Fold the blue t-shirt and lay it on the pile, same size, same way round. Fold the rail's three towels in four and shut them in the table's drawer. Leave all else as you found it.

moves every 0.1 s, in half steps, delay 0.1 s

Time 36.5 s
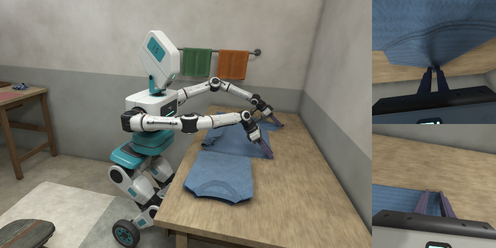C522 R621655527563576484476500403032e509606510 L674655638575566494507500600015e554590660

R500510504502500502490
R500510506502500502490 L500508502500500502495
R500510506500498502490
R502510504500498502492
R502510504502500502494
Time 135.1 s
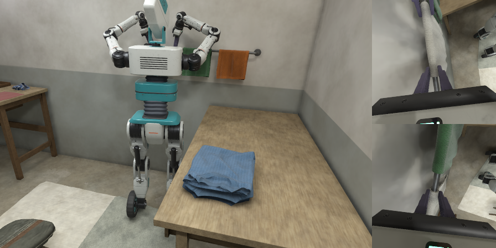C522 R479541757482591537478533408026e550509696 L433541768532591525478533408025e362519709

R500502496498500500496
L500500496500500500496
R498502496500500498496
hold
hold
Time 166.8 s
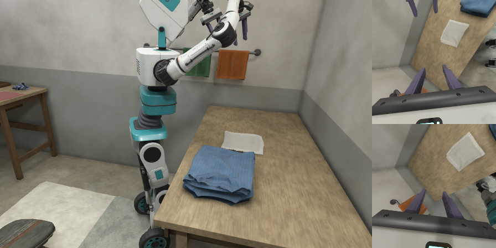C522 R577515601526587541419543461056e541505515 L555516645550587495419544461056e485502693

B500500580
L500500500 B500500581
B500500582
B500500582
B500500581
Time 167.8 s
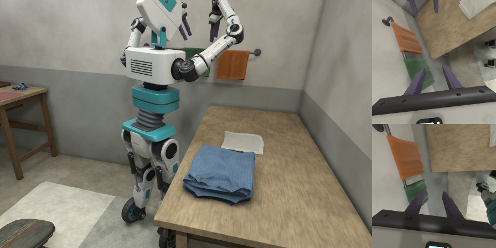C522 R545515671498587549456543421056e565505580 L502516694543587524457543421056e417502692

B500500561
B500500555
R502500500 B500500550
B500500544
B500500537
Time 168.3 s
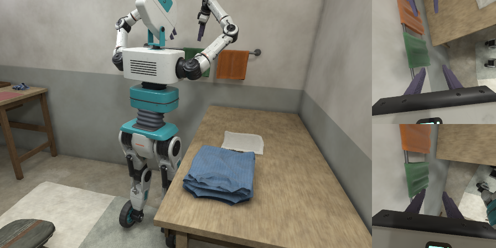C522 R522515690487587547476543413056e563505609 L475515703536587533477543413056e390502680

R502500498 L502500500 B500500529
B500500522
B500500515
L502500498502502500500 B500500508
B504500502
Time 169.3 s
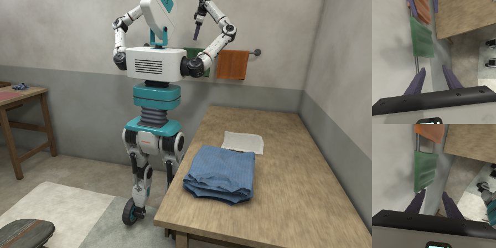C522 R519515709483587546483544412056e565505629 L472515718534587537483544412056e387502686

B557500500
B552500500
B543500500
B531500500
B517500500
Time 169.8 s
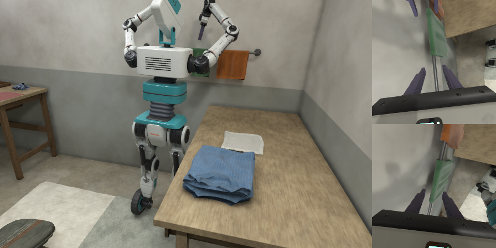C522 R529516737483587546483543411056e575505659 L481516747534587536483543412056e398502717

hold
hold
hold
hold
hold
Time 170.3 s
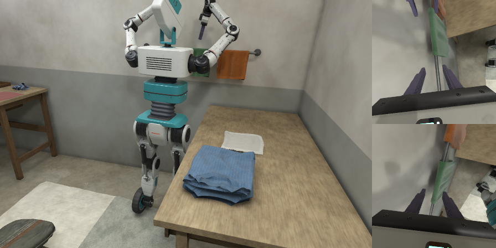C522 R529515737483587546483544412056e576505660 L481515746534587537483544412056e398502718

hold
hold
R516508497496502502500 L516508499494502502500
R534518496490502501500 L536518500490502503500
R550526497488502503500 L552526499488502503500
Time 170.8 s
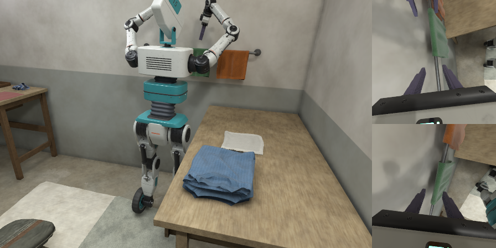C522 R533517737483588543482540410056e577506660 L485517747533589533481540410056e402502719

R556530495488502503500 L558528497488502501500
R555532493488502503500 L556532499488502501500
R549532493488502501500 L552532501490504503500
R540532496488504501500 L540532502490504503500
R528532502488504501500 L528532504490502501500
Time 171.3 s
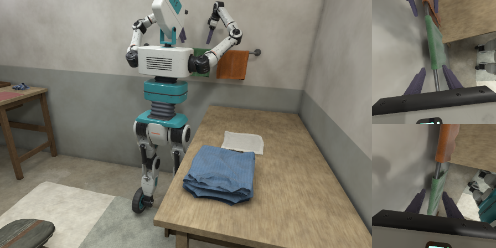C522 R546525736481592534479530407056e581510659 L499525747531592523478530407056e414503721

R514532505492502502500 L514532507492500500500
R504532508 L506532508
R502532508 L501532510500500500500
R502534508 L502532508
R502534508 L502532508
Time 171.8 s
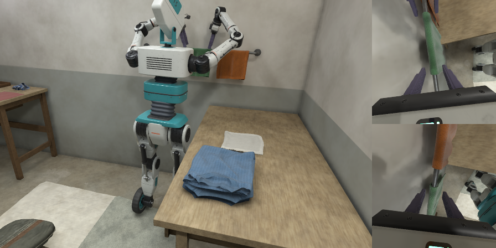C522 R548534737481593530477526406056e583515660 L502534749531593518478526406056e417507724

R504530508 L501532510
R502526508 L502528508
R502522506 L502522504
L500512502
R500504500
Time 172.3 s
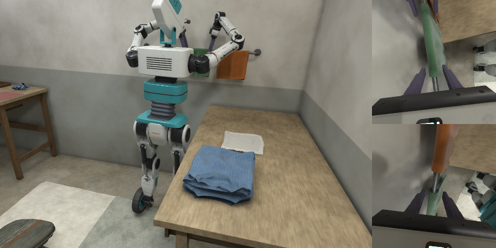C522 R549541739481593530477526406056e586519660 L502541751531593518478526406056e415511726

hold
hold
R500500500500500500496 L500500500500500500496
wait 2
L500498500500500500496
R500498500500500500496
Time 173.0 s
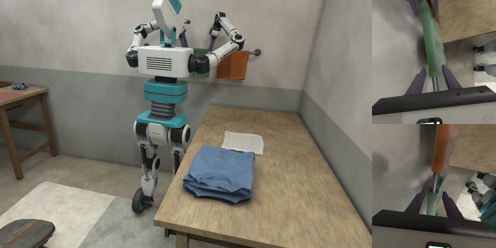C522 R549542739481593530477526406052e586519660 L502542751531593518478526406052e414511726

L500500500500500500496
R500500500500500500496
L500500500500500500496
R500500500500500500496
L500500500500500500496
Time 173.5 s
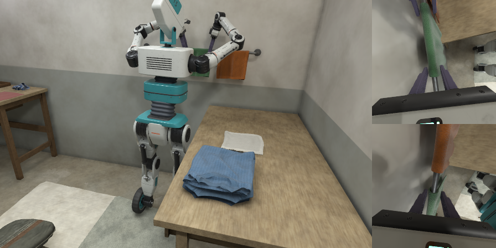C522 R549541739481593530477526406040e586519660 L502541751531593518478526406040e415511726

R500500500500500500496
L500500500500500500496
R500500500500500500496
L500500500500500500496
R500500500500500500496
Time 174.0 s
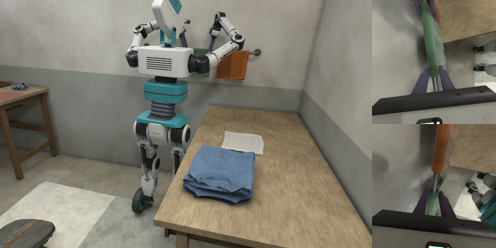C522 R549541740481593530477526406032e586519660 L502541751531593518478526406032e415511726

L500500498500500500496
R500500498500500500496
L498500496500500500496
R498502496498500500496
L498502496500502502496
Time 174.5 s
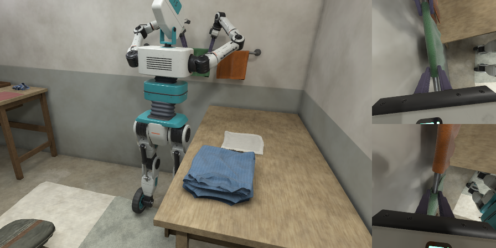C522 R549541740481593531477526406026e586519660 L502541751531593519478526406024e414511726

hold
L498502496498500500500
R498502494500498500496
hold
hold
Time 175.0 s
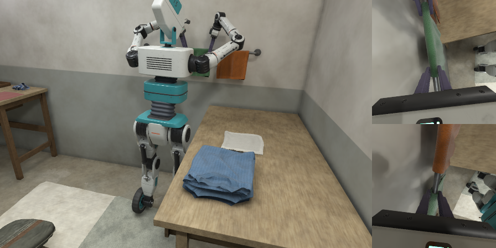C522 R549541740481593531477527406024e586519660 L502541751532593519478526406024e414511727

hold
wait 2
R498498494 L498498496
R498496494 L498496496
R498492494498500500500 L498492496
R498490494 L498490494
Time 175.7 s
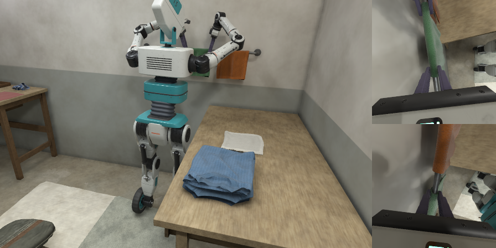C522 R549541740481593531477526406024e586519660 L502541751531593518478526406024e415511726

R498490494500500500506 L498488494
R498490494 L498488494
R498490494 L498488494
R498490494500500500506 L498488494
R496492494 L500490494
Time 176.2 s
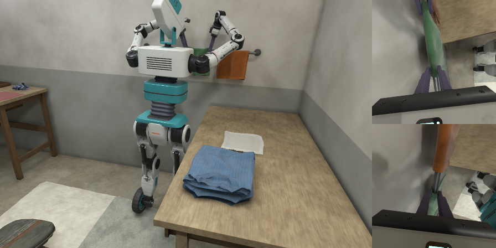C522 R549539740481593531477526406022e585518660 L502539751531593518478526406023e415510726

R496492494498500500506 L500494496500500502496
R498494496498498500506 L500496496500500502496
R498496496498498500506 L500496496500500500500
R498494496498500500506 L498494496500500500496
R498494496500500500506 L498494498
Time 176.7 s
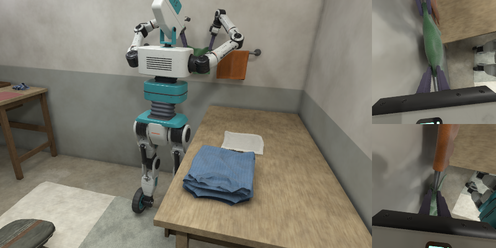C522 R549537739481593530478526406015e585517661 L502537750531593519478526406014e416509725

R500494498500500500506 L500494500500500500496
R500494498500500502506 L500492498
R500494498 L500492498500500500497
R500492498500500500506 L500492498
R500490498 L500490498500500500497
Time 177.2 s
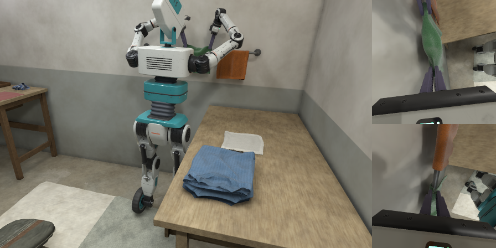C522 R549535738480593530478526406013e584516661 L502535749531593518478526406007e416508724

R498488498 L498488498
R498484496 L498486496
R498484496 L498484496
R498490498
L500498500500500500506
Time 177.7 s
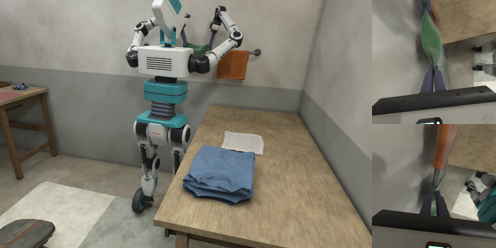C522 R548531737480593530478526406013e583514661 L501531748531593519478526406006e417507723

R500500500
L500500500
hold
hold
hold
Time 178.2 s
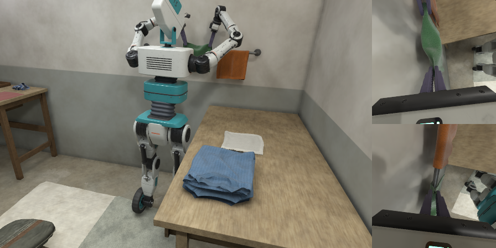C522 R548531737481593530478526406013e583514661 L501531748531593519478526406006e417507723

hold
hold
hold
hold
hold
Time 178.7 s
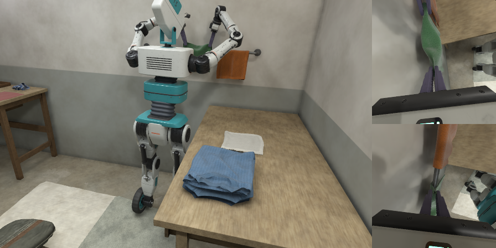C522 R548531737481593530478526406013e583514661 L501531748531593519478526406006e417507723

hold
hold
hold
hold
hold
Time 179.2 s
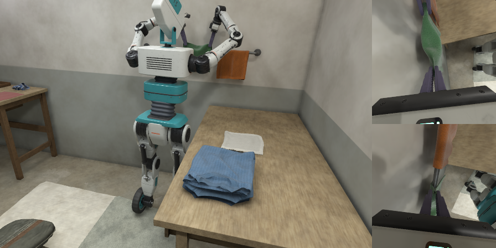C522 R548531737481593530478526406013e583514661 L501531748531593519478526406006e417507723

hold
hold
hold
hold
R500488496502500500490 L500488496502500500490
R499476490504500498500 L499476490
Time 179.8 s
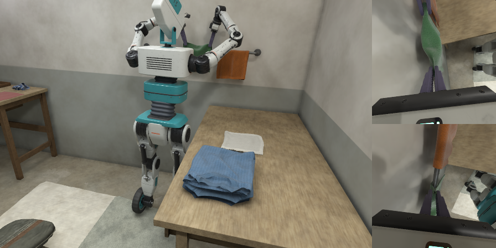C522 R548531737481593530478526406013e583514661 L501531748531593519478526406006e417507723

R497466486504500498500e495480486 L497466486504500498500
R497462486504500498494 L497462484506500498500
R495460484504500500495 L495462484504500498500
R495462482504500500495 L495462482504500498500
R493464476506500498500e499478478 L493462476504500498500
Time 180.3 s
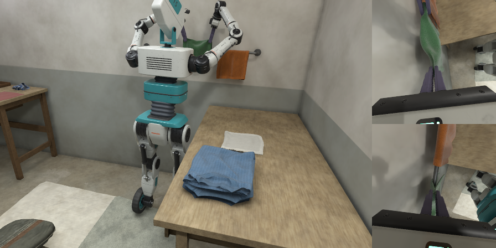C522 R548523734481592534478530407010e581509658 L501523745532592522478530407005e418502720

R492464469506500498500e500474468 L492464469506500498500
R488464463506500498500e502478468 L488464463508500498500
R487464457506500498500e504484470 L486464459506500498500
R485464453506500498500e502478462 L485464455506500498500e485474475
R483464453506500500500e500478460 L483466451506500500500e482468467
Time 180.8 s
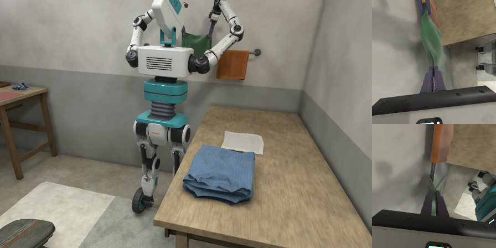C522 R545513725483590539479535409010e582504651 L498512736533590527478535409005e415497715

R483466453506500500500e500484468 L483466451506500500500e478466463
R485470455504500498500e502488474 L485470455506500498500e482474469
R488476463504500498500 L488476463506500498500e487484477
R490480471504500498500 L490480471504500498500e491488483
R495488484 L495486484
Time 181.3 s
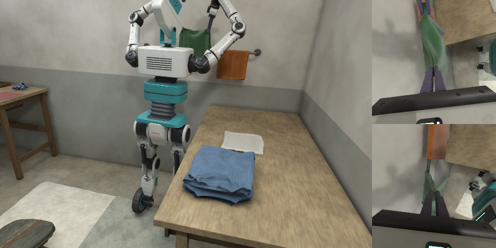C522 R541504713484588544479541411010e582500642 L494504724534588533479541411005e411489707

R498496494502500500500 L498496496502500500500
hold
hold
hold
hold
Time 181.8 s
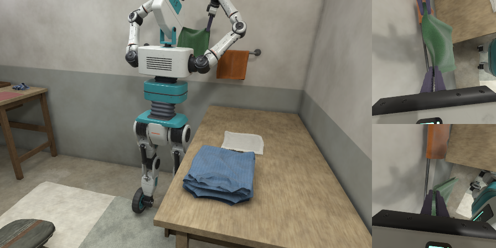C522 R540502710484588546479542412010e582499640 L493502722534588534479542412005e410488706

hold
hold
B494500500
B481500500
B466500500
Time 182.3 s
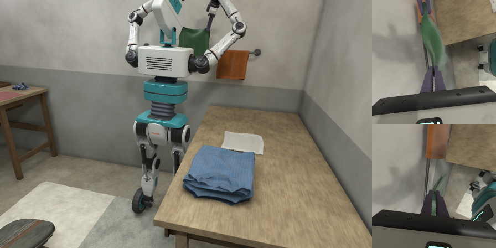C522 R540503710484588545479542412010e582499640 L493503721534588533479542412005e410488705

B457500500
B457500500
B465500500
B481500500
B496500498
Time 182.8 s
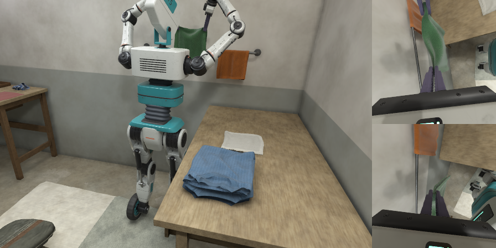C522 R533502689485587546479543412010e575499620 L486502700534587534479543412005e403488686

B502500491
B502500482
B501500473
B500500465
L502498498 B499500457
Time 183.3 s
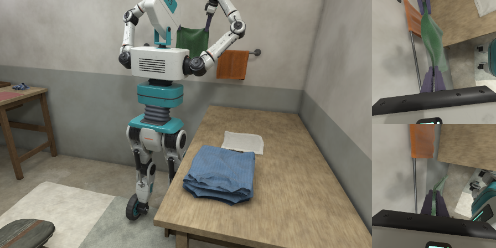C522 R537502686487588546475542413010e575499614 L490502699536588532475542413005e407488688

R502500500 B499500449
L502500498500502500500 B500500442
B500500437
B500500432
B500500427
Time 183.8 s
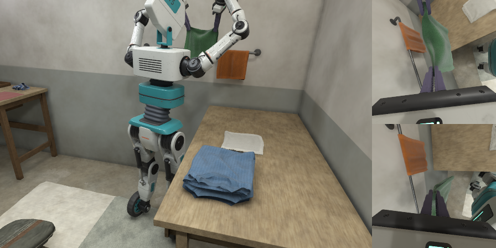C522 R551502668496588548457542420010e574499590 L509502691542588524457542420005e424488696

R500500498 B500500424
B500500422
B500500420
B500500420
B500500421
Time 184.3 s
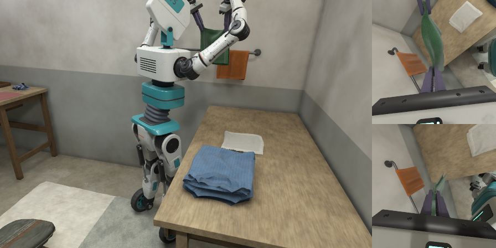C522 R565502638511587547436542436010e564499557 L531502673547588510436542436005e452488703

B500500423
B500500425
B500500429
B500500434
B500500440
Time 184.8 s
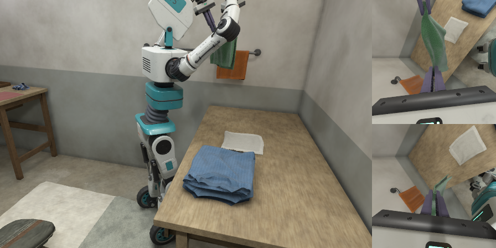C522 R569502603525587542419542459010e541499524 L548502647548588495419542460005e485488699

B500500446
B500500453
B500500460
R500500502 L500500502 B500500468
B500500477
